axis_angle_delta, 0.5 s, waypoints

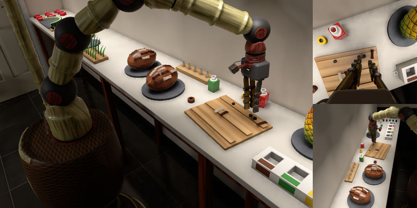R 658 -331 935, 0 -9 -100, -12 -99 9, 22. Base. Camera 48 -921 1510, 30 77 -55, 90 -43 -11

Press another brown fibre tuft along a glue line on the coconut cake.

position: 1.4 -3.7 -2.9; rotation: 0.91 -0.15 -0.39 2.0
base: 0.0 0.0 0.0
